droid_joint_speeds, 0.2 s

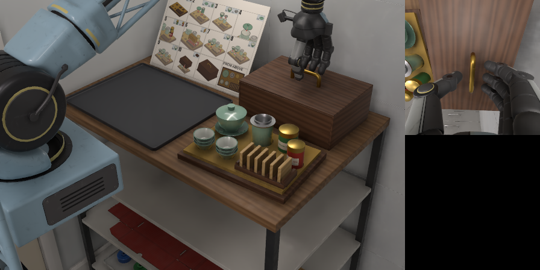R joints -1 60 3 62 -3 58 0, 928 44 159, 0 0 -100, 100 8 0, 44, tips 0 -35 176, 30 33 178, 0 33 178, -30 33 178. Torso joints 633. Base. Camera -198 -745 838, 56 62 -56, 73 -68 -3

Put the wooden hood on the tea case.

[0.00, 0.00, 0.00, 0.02, 0.00, -0.02, 0.00, 0.71, 0.000, 0.000, 0.000, 0.000, 0.000, 0.000, 0.000, 0.000, 0.000, 0.000, 0.000, 0.000, 0.000, 0.000, 0.000, 0.00]
